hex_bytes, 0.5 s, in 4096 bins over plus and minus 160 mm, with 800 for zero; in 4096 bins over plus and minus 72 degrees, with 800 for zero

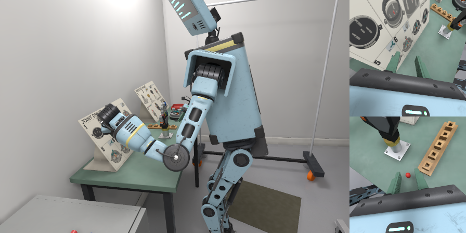R 11 488 1300, -63 70 -33, -47 0 88, 36. L -295 383 888, -11 71 69, 99 0 16, 41. Base. Camera 1354, -2 33 94, 100 7 0

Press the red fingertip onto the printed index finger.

74C7C9975800800800ACB800800800800800800A11800800800
